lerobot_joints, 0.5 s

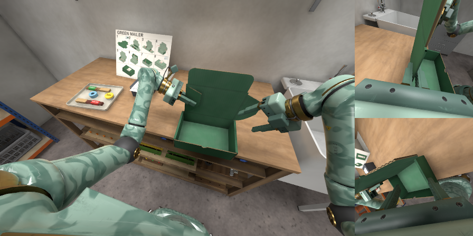R joints 48 27 -19 116 115 -132 116, 500 -148 962, 21 52 -83, -25 -79 -56, 71. L joints 46 1 2 87 116 -129 -15, 555 68 949, 3 -91 -41, -100 -2 -1, 9. Torso joints 266. Base. Head 17 50. Camera 170 22 1297, 61 19 -77, 29 -96 0
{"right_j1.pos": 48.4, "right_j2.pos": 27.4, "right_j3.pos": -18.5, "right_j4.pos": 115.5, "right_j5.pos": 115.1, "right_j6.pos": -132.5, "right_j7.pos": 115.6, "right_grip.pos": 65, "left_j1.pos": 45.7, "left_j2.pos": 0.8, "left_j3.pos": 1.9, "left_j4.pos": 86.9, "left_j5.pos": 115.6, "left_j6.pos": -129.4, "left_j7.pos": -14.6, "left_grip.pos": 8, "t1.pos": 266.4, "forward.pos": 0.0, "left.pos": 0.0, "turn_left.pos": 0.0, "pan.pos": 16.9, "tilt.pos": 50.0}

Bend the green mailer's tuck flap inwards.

{"right_j1.pos": 47.7, "right_j2.pos": 25.7, "right_j3.pos": -5.2, "right_j4.pos": 99.5, "right_j5.pos": 132.2, "right_j6.pos": -119.1, "right_j7.pos": 118.4, "right_grip.pos": 65, "left_j1.pos": 45.8, "left_j2.pos": 0.8, "left_j3.pos": 2.0, "left_j4.pos": 86.9, "left_j5.pos": 115.6, "left_j6.pos": -129.4, "left_j7.pos": -14.6, "left_grip.pos": 4, "t1.pos": 266.2, "forward.pos": 0.0, "left.pos": -0.1, "turn_left.pos": 0.0, "pan.pos": 16.9, "tilt.pos": 50.0}
